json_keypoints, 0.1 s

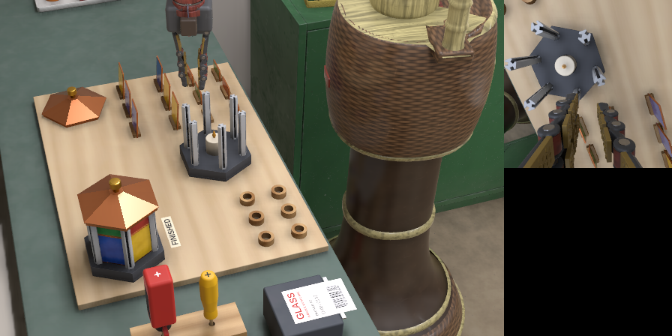R 530 177 1110, 0 0 -100, 100 -10 0, 22. Base. Camera 564 1667 2111, -8 -76 -65, -99 11 0
{"arm": {"points": [529.8, 176.1, 1230.0, 508.7, 178.6, 1110.0, 550.3, 174.5, 1109.9]}, "base": [0.0, 0.0, 0.000]}

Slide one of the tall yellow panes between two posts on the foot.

{"arm": {"points": [552.2, 130.4, 1212.2, 531.3, 129.7, 1092.2, 573.1, 130.0, 1092.2]}}
